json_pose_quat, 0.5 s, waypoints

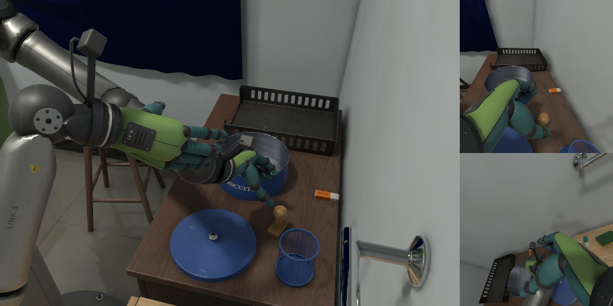R 549 -106 1202, 31 86 -42, 88 -42 -22, 96, tips 15 -12 123, 21 106 124, 4 106 125, -13 107 122, -28 104 102. L 702 4 960, 66 -7 -75, -11 -99 0, 79, tips 15 0 124, 21 -94 125, 4 -93 125, -13 -94 121, -27 -92 108. Camera 632 -610 1548, -3 78 -63, 100 4 1
{"right": {"position": [0.549, -0.106, 1.202], "rotation": [0.362, -0.743, -0.397, -0.400], "gripper": 0.096, "thumb": [0.015, -0.012, 0.123], "index": [0.021, 0.106, 0.124], "middle": [0.004, 0.106, 0.125], "ring": [-0.013, 0.107, 0.122], "little": [-0.028, 0.104, 0.102]}, "left": {"position": [0.702, 0.004, 0.960], "rotation": [0.018, 0.934, -0.052, 0.352], "gripper": 0.079, "thumb": [0.015, 0.000, 0.124], "index": [0.021, -0.094, 0.125], "middle": [0.004, -0.093, 0.125], "ring": [-0.013, -0.094, 0.121], "little": [-0.027, -0.092, 0.108]}}

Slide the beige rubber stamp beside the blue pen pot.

{"left": {"position": [0.726, 0.002, 0.899], "rotation": [0.019, 0.935, -0.049, 0.351], "gripper": 0.043, "thumb": [0.015, -0.017, 0.124], "index": [0.021, -0.077, 0.125], "middle": [0.004, -0.078, 0.125], "ring": [-0.013, -0.076, 0.121], "little": [-0.028, -0.079, 0.110]}}
